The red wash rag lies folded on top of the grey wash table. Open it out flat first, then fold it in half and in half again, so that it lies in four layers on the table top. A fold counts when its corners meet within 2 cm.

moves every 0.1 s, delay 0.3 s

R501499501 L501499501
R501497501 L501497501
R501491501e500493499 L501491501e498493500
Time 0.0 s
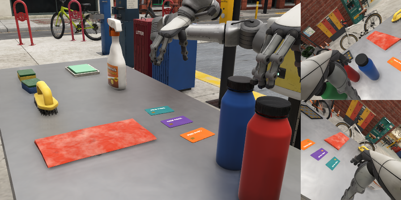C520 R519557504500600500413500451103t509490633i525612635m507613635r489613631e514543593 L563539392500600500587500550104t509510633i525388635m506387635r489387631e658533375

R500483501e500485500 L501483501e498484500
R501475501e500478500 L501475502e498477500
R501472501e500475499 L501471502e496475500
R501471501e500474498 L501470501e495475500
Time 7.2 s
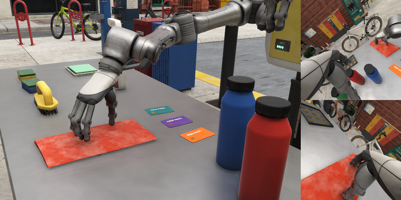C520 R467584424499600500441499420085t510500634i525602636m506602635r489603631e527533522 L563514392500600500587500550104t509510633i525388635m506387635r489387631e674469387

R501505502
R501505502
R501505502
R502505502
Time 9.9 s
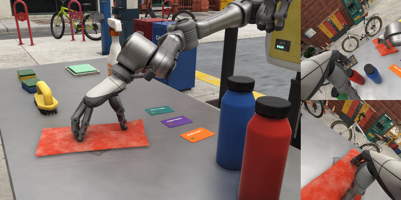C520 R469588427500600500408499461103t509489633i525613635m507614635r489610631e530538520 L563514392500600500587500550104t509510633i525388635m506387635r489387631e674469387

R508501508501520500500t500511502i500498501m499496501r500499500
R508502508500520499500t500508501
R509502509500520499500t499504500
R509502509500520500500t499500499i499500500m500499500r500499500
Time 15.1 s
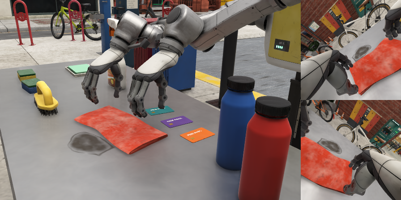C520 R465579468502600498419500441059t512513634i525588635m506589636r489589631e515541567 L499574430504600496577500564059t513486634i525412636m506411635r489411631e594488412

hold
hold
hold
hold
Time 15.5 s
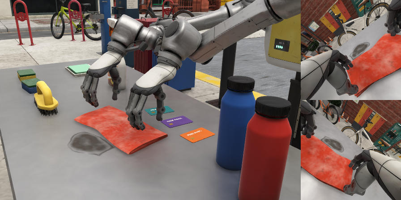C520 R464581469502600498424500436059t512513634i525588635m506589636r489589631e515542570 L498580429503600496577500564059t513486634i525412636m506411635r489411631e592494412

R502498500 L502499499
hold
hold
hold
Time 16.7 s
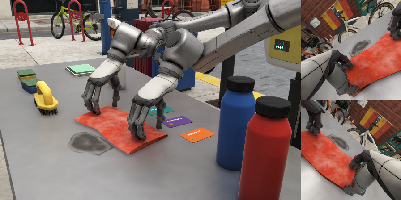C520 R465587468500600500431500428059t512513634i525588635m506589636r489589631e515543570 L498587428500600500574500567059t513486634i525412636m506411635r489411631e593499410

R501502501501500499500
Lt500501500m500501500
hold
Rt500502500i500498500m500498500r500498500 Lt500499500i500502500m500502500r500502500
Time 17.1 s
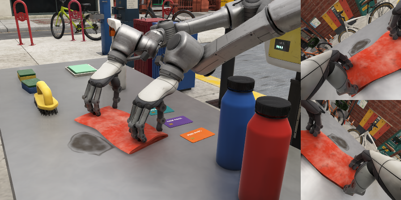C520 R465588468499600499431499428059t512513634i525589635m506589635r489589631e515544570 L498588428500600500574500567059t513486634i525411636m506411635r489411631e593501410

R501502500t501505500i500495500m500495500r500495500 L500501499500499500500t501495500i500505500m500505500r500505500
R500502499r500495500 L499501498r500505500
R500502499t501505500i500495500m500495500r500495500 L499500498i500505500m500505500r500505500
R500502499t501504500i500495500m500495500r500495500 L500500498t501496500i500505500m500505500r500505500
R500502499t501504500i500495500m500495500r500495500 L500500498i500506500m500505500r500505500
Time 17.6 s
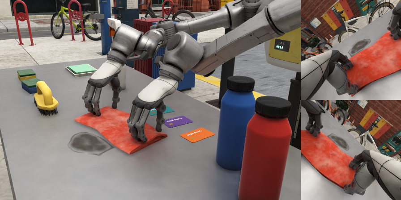C520 R465588468500600500431500427054t513516634i525587635m506586635r489585631e515544570 L498588428500600500573500568055t513484634i525414636m506414635r489414631e592501410

R500502499t501504500i500495500m500495500r500495500 L499501498t501496500i500506500m500505500r500505500
R500502498t501504500i500495500m500495500r500495500 L499501498t501496500i500506500m500505500r500505500
R500502498t501504500i500495500m500495500r500495500 Lt501496500i500506500m500505500r500505500
R499502498t501504500i500494500m500495500r500495500 L500500498t501495500i500507500m500505500r500505500
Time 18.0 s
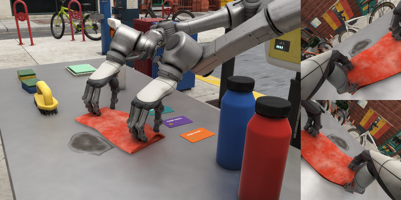C520 R464588467500600500431500427046t514520634i525582636m506582635r489579631e515544569 L497588427500600500573500568046t513481634i525419636m506419635r489420631e592501410

Rt501504500i500494500m500495500r500495500 L499500498t501495500i500507499m500505500r500505500
R500503499t501505500i500494500m500495500r500495500 L499501498t501495500i500508499m500505500r500505500e495501505
R500503499t501505500i500494500m500495500r500495500 L499501498t501494500i500507500m500505500r500505500
R499502499t501505500i500493500m500494500r500495500 L499500498t501494500m500505500r500505500
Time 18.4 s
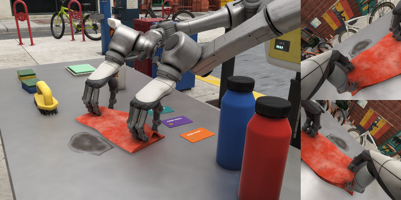C520 R463588466500600500431500427038t514522634i525577636m507577635r489573631e515544567 L496588426500600500573500568038t514479634i525425636m506424635r489427631e592501410

R499503498t501506500i500493500m500494500r500495500 L499501498t501494500i500507500m500506500r500505500
R499503498t501506500i500492499m500494500r500494500 L499501498t501493500i500508499m500506500r500505500
R500503498t501507500i500491499m500494500r500494500 L499501498t501493499i500508499m500506499r500505500
R500503499t500502499i500492499m500494499r500494500 L499501498t501497499i499508499m500506499r500505500
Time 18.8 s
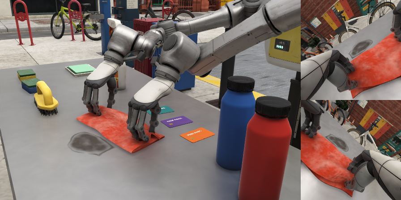C520 R463588466500600500431500427030t514525635i525572636m507571636r489566632e515543566 L495588425500600500573500568028t514474635i525431636m507429636r489433631e591501411

R500503498i499492499m500493499r500494499 L499501498i499508499m500506499r500505500
R500504498i499492499m500493499r500493499 L499501498i499508499m500505500r500505500
R500503498m500494500r500494499 Li500508499m500505500r500505500
Ri500493500m500494500r500494500 Li500508499m500505500r500505500
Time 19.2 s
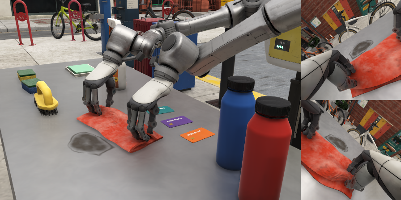C520 R462588465500600500431500427023t514526635i526565636m507565636r489560632e515543565 L495588425500600500573500568020t515473635i525438636m507436635r489440631e591501411

Rt501504500i500498499m500493499 L501501500i500508498m500506500r500505500
Rm500492499 Lm500506499
Rt501506500i499496499m500497499
Rt502518497i498489497m499495497 Lt502483497i498506498m499505497
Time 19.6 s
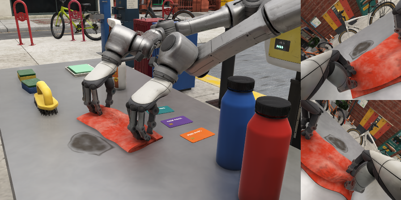C520 R461588464500600500431500427020t514523634i525560637m507560637r489553632e515543564 L494588424500600500573500568016t514474634i526444636m507441636r489446632e591501411

Rt503530492i497483494m499491495 L501501500t503472493i496512495m499508496
Rt504538487i496479491m499488493 Lt504465487i495515492m499511494
Rt503529489m499490495 Lt503474489i496512494m499510496
Rt503528489 Lt502476490
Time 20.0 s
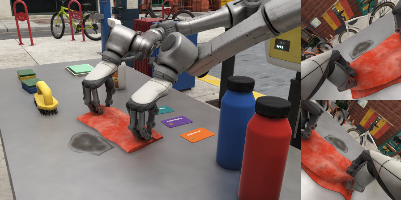C520 R462588464500600500431500427013t515527634i524555635m507557636r489551632e515543564 L494588424500600500573500568003t516467634i524452633m507443636r489449632e591501411

Rt503528489i497484493m499490496 Lt502477491
Rt503529489i497483492m500489495 Lt502477490m500504498
Rt503529489m500489495 Lt502476490
Rt503530488m499490495 Lt502476489m500505498
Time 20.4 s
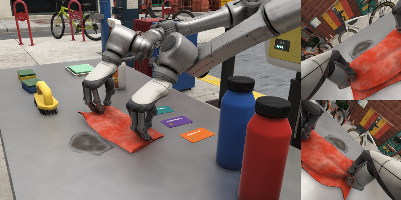C520 R462588464500600500431500427002t516534633i523552634m506554635r489551631e515543564 L494588424500600500573500568000t517458632i524451634m506452632r489449632e591502411

Rt503530488 Lt502476489i496515492
Rt503530488 Lt502476489
Rt503530488 Lt502476489
Rt503530488 L501497500t502476490
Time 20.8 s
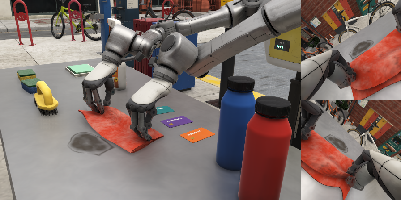C520 R461588464500600500431500427001t516535633i524552635m506552635r489551632e515543564 L494588424500600500573500568000t517458632i524451634m506453633r489449632e591502411

Rt503530488 L503489502t502476490
Rt503530488 L505482504t502477490
Rt503530488 L504485503t502477489i495516492
Rt503530488 L502493501t502477489
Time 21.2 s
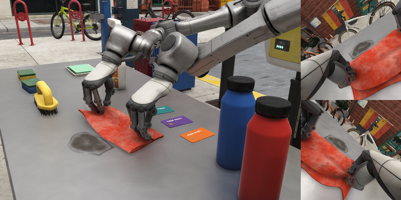C520 R461588464500600500431500427000t516535633i524552635m506551635r489551632e515543564 L494587424500600500573500568000t517457632i525450634m506453633r489449632e591501411

Rt503530488 Lt502477489
Rt503530488 Lt502477489m500505497
Rt503530488 Lt502477489
Rt503530488 Lt502477489
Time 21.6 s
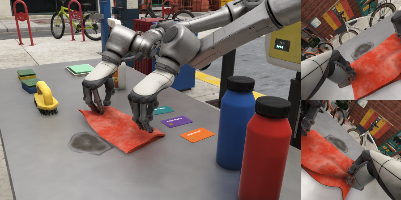C520 R461588464500600500431500427000t516535633i524552635m506551635r489551632e515543564 L495583425500600500573500568000t518456632i525449635m506453633r489449632e592498411

Rt503530488 Lt502477489i496512493m499501498r500496500
R501499500t503530488 Lt502477489
Rt503530488 Lm498501498
Rt503530488 Lt504479490m499501499
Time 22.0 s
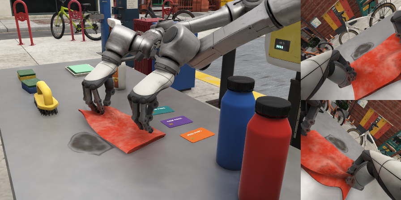C520 R461588464500600500431500427000t516535633i524552635m506551635r489551632e515543564 L495583425500600500573500568000t518456632i525449635m507453633r489448632e592498411

Rt503530488 Lt504480489i502515493
Rt503530488 Li502514493m500501499
Rt503530488 Lt503487493i503510495m500499500
Rt503530488 L502500501500501500500t502492496i504507497m500497501r500498500
Rt503530488 L504501505499503501500t499506500i505494501m500490502r499488501
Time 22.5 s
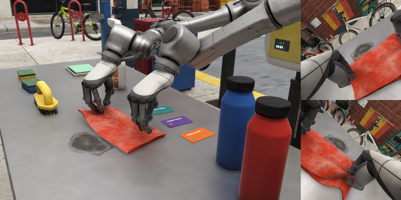C520 R461587464500600500431500427000t516535633i524552635m506551635r489551632e515542564 L495583425500600500573500568000t518456632i519446635m506452632r489445632e592498411

Rt503530488 L505502508498505502500t496525502i503475503m500470505r499474501
Rt503530488 L506503509t495532502i503463503m500463503r500472500
Rt503530488 L505506508t496526502i501473501
Rt503530488 L503509505i500487499r500491499
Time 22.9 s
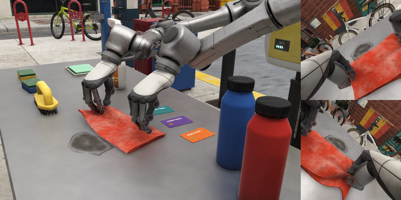C520 R461587464500600500431500427000t516535633i524552635m506551635r489551632e515542564 L495583426499600500575501567000t518457630i524445634m506448633r489441632e593498410

Rt503530488 L502511502t499503501i499497499m501497500r500496499
Rt503530488 L501510500i499499499
Rt503530488 L501507500
Rt503530488 L501504500t501495500i500496500m500501500r500502500
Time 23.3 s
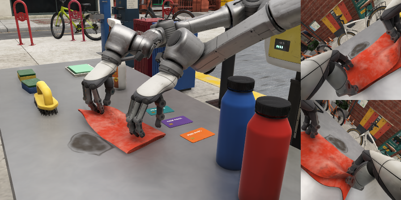C520 R461587464500600500431500427000t516535633i524552635m506551635r489551632e515543564 L497586429498600498576503564061t512489633i526411637m506412636r489413632e593500410

Rt503530488 Lt502489500i500499500m500503500r500503500
Rt503530488 Lt503485499i499503500m500505499
Rt503530488 Lr500502500
Rt503530488 Lt500494499i500503499m500505499r500503500
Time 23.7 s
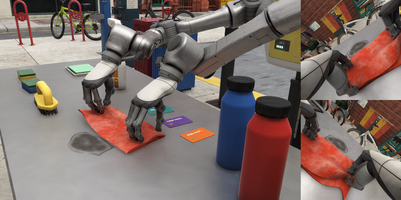C520 R462587464500600500431500428000t516535633i524552635m506551635r489551632e515543564 L497588429498600498576503564062t512488634i525409636m506411636r489411631e592502410

Rt503530488 L502502500t500497500i500503499m500505500r500504500
Rt503530488 L501503499t500488498i500509499m500508499r500504500
Rt503530488 L500505498t502477494i499515498m500511498r500503500
Rt503530488 L500505498t502474492i499517498m500512498r500503500
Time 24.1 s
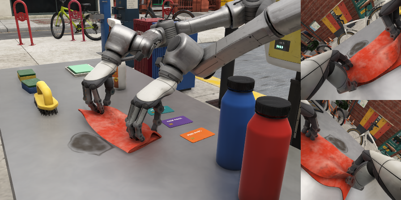C520 R461587464500600500431500428000t516535633i524552635m506551635r489551632e515543564 L497588429498600498576503564048t514476633i525411636m506414635r489415631e592502410

Rt503530488 L500504498t501480494i499515498m500511499r500505500
Rt503530488 Lt500489497i499513498m500509499r500507500
Rt503530488 L500503499t499493499i499511498m500508500r500507500
Rt503530488 L500503499t499493498i499511498m500508499r500506500
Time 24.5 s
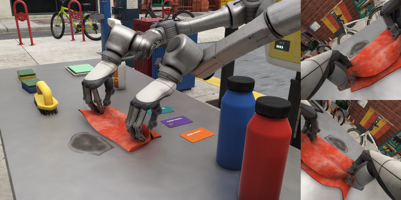C520 R461587464500600500431500428000t516535633i524552635m506551635r489551632e515543564 L496589428497600498576503564017t518456628i524422634m506424633r489419631e592502410

Rt503530488 L500503499t499491497i499511498m500508499r500505500
Rt503530488 L500504498t500490496i499511497m500508498r500505500
Rt503530488 L500504498t500489496i499511497m500508498r500504500
Rt503530488 L499504498t500488495i499512496m500508498r500503500
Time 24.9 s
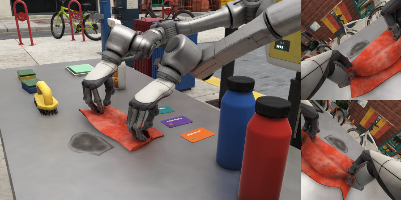C520 R462587464500600500431500428000t516535633i524552635m506551635r489551632e515543564 L495589427497600498576503564002t519449628i524430634m506432634r489428631e592503410

Rt503530488 L499504498t500487495m500508498r500502500
Rt503530488 L499504497t500487494m500508497r500502500
Rt503530488 L499504497t500486494i499512496m500508497e496503504
Rt503530488 L499505497t500486494i499513496r500501500
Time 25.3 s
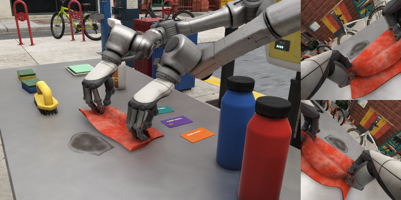C520 R462587464500600500431500428000t516535633i524552635m506551635r489551632e515543563 L495589427498600498577503564001t519450628i524431634m506434634r489433631e592503410

Rt503530488 L499504497t500486494
Rt503530488 L499504497t500486494r500501500
Rt503530488m500490495 L499505497t500486494m500509497
Rt503530488 L499505498t500486494
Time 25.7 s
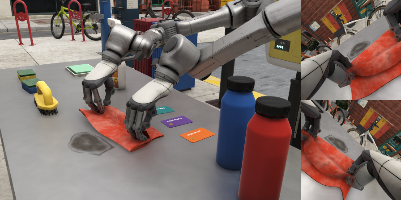C520 R462587464500600500431500428000t516535633i524552635m506551635r489551632e515543563 L494589426498600498577503564001t519450629i524431634m506435634r489435631e591503411

Rt503530488 L499505498t500485494
Rt503531488 L499505498t501485494
Rt503531488m498491495 Lt501485493i499514495r500501500
Rt503531488 Lt501485493m499509497
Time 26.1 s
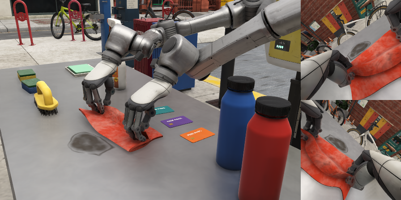C520 R462587464500600500431500428000t516535633i524552635m507551635r489551632e515543563 L493589425498600498576503564000t519450629i524432634m507435634r489436631e591503411

Rt503531488 L501505499t501485493
Rt503531488 Lt501485493
Rt503531487i495482491 Lt501485493
Rt503531487 Lt501485493
Rt503530487 Lt501485493
Rt503530488i494483492 Lt501485493
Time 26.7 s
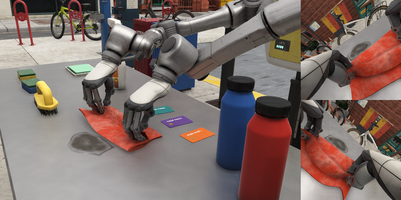C520 R462587464500600500431500428000t516536634i526552635m508551636r489551632e515543563 L493589425498600498577503564000t519450629i524431635m506435635r489437631e591503411

Rt503530488 Lt501485493
Rt504531488 Lt501485493
Rt504532487 Lt501485493
R499496502500504501500t504531487 L502499498501501499500t501485493
R498488504500511501500t504531487 L504487495502502498500t501485493
R495474502499513501500t504531487 L502472492501502498500t501485493m500510496
R494457497497508502500t504531487 L497454491498501500500t501484493e503475503
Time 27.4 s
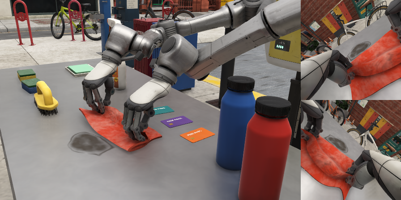C520 R462587464500600500431500428000t516536634i525552635m508551636r489551632e515543563 L493589425498600498577503564000t519450629i524431635m506435635r489437631e591503411

R492452494496503503500t504531487 L492451491496501501500t501484493e500475508
R491460494496501503500t504531487 L489459491494501502500t501484493i498515495r500501500e497483510
R489469492496501503500t504531487 L488469489494501502500t501484493m500511496e496491509
R488473491496501503500t504531487 L487473488494501502500t501484493e494494510
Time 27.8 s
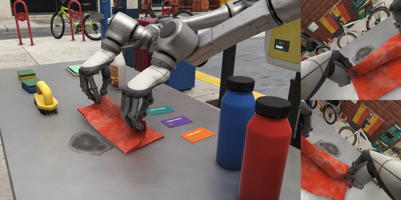C520 R459575463498600497422497438000t516536634i525552635m508551636r489551632e514539563 L491576422499600498578502562000t519449629i525431635m506434635r489437631e593497410

R488473490496501504500t504531487 L487473487494501502500t501484492r500501500
R487473490495501505500t504531487 L487473487494501504500t501484492i499516494m499512495
R487474489495501506500t504531487 L486473486494502505500t501484492
R486474489495502506500t504531487 L485474485494502506500t501484492
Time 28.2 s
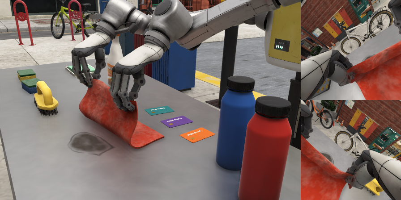C520 R454563459495600492421491439000t516536634i525552635m508551636r489551632e514533560 L486564418497599490579509560000t519449630i524431635m507434636r489438631e592490414

R486475488495502506500t504531487 L485475485494502506500t501484492
R486477488495502506500t504531487 L484477485494502506500t501484492
R486478488495501507500t504531487 L484478485494502506500t501484492e494502508
R486478489495501507500t504531487 L484478485495502506500t501484492
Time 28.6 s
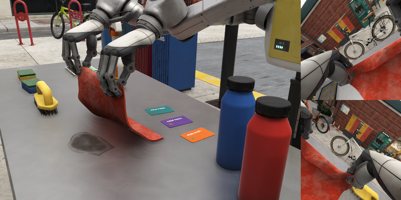C520 R448552454487598485421481442000t516536634i525552635m508552636r489551632e514529555 L479553412490598482580518557000t519449630i525431635m506434636r489438631e592488416

R482475486494502508500t504531487 L481474482494502507500t501484492
R477470481493503510500t504531487 L475469476493503510500t501484492
R475471477493503511500t503531487 L471470473492503511500t501484492
R476476478494503509500t503531487 L473477474493503510500t501484492
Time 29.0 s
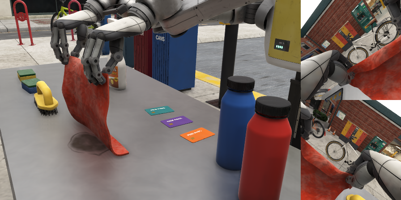C520 R441543449479595479422470445000t516536634i525552635m508552636r489551632e515526550 L471545406482595476580528553000t519449630i525431635m506434636r489438631e590488418

R482490485496502507500t503531487 L481490481496502507500t501484492
R491505493t503531487 L490504490498501504500t501484492e489519511
R501518502500501501500t503531487 L501517500499500501500t501484492
R511526509501500498500t503530487e496516511 L512525507501500499500t501484492
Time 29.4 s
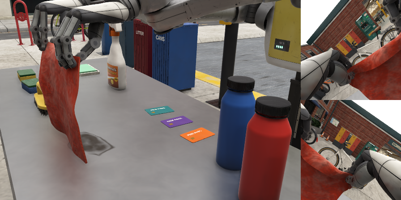C520 R430533440467590472424457452000t516537634i525553635m508552636r489551632e518521537 L459534396470590468578542546000t519449630i525431635m506434636r489438631e586492422

R519531514502500497500t503530487e493521523 L521531512502499497500t501484492
R526536517503500495500t503531487 L527534515503499495500t501484492
R529538520504499494500t503531487 L530537518505499494500t501484492
R531539521506499493500t503531487 L532538520507499493500t501484492e509503487
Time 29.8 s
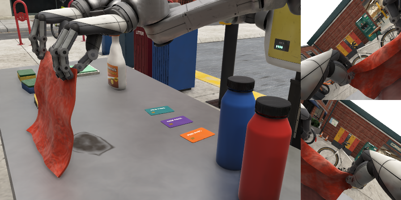C520 R431541440467590472424457452000t516537634i525553635m508552636r489551632e519524537 L460542396469590469578543546000t519449630i525431635m506434636r489438631e585496421

R531539521507499492500t503531487 L533538520507499492500t501484492e508503489
R532539521507499491500t503531487 L534538520507499491500t501484492e506504491
R532538522507499491500t503531487 L534539520507499492500t501484492e505507491
R533538522507499492500t503531487 L534537520508499493500t501484492e506508490
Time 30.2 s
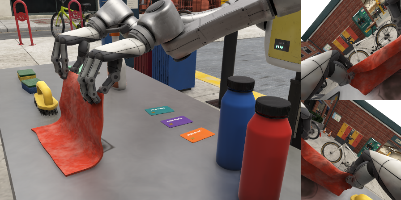C520 R443556448474594478421466449000t516537634i525553635m508552636r489551632e516535550 L472557404477594474580533550000t519449630i525431635m506434636r489438631e590496414

R532536522508500492500t503531487 L533535520509499493500t501484492e507509490
R532533521508500492500t503531487 L533532519509499493500t501483492e506509491
R530527520507499492500t504531487 L531527518508499493500t501483492e506507492
R528522519506499493500t504531487 L529521517507500493500t501483492e505503494
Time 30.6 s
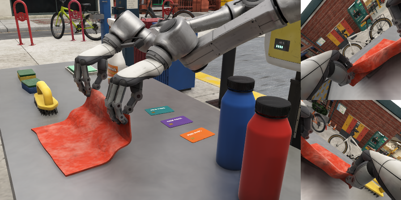C520 R456572457484598486418479446000t516536634i525552635m508552636r489551632e516542559 L485573413487598484582520553000t519449630i525431635m506434636r489438631e594497409

R525516517506500493500t504531487 L526515515507500494500t501483492r500501500
R520510514506500493500t504531487 L522509512507500494500t501483492
R514505510505500495500t504531487 L516505507505499496500t501483492
R507501505t504531487 L508501503503499498500t501483492
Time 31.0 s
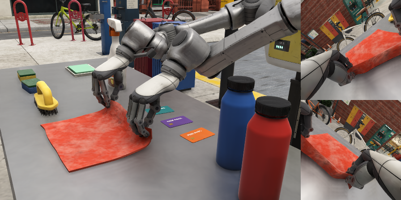C520 R468583465494600494417492445000t516536634i525552635m508552636r489551632e516547567 L497583421495600494583507555000t519449630i525431635m506434636r489438631e597499405

Rt504531487 Lt501483491i498516494
R501499501501499499500t504531487 L501499500500500499500t501483491
Rt504531487 Lt501483491
Rt504531487 Lt501483492
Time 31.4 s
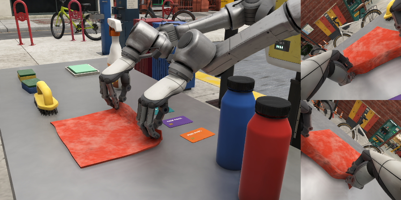C520 R473585468499600499416499445000t516536634i525552635m508552636r489551632e516547569 L502585424500600500583500555000t519449630i525431635m506434636r489438632e599498403

Rt504531487 Lt501483492m500512495
Rt504531487 Lt501483492
Rt503527489i496486493m498494495r500503500 Lt500487493i498514495m500510495r500499500
Rt500510496i499503500m499509500r500512501 Lt498504500i499503499m500499498r500490501
Rt498490500i501522501m500523500r500524502 Lt495525504i500490501m500487499r500484500
Rt497481500i501525500m500527501r500523500 Lt495531504i501486501m500487499r500481499
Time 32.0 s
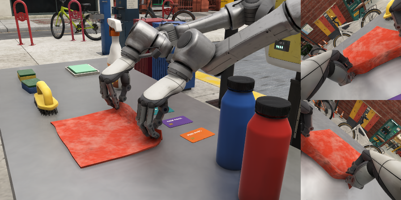C520 R473585468500600500417500444000t516536634i525552635m508552636r489551632e516547569 L502585424500600500583500555000t519449630i525431635m506435636r489439632e599498404

Rt496479501i500521499m499518499 Lt495527502i501486500m500485500
Rt498489500i500512499m499510499r500509498 Lt498512500i500494500m500493500
Rr500507499 Lr500498500
Ri500502500
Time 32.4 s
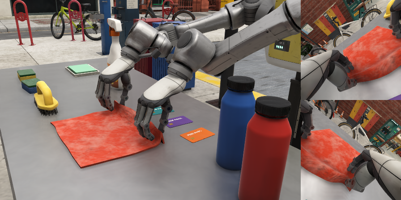C520 R473585468500600500417500444035t514525634i525576636m507577636r489576632e516547569 L502585424500600500583500555038t514475634i525420636m506422635r489420631e599498403

Rr500502500 Lt500499500
Rt500501500
R501499501
hold
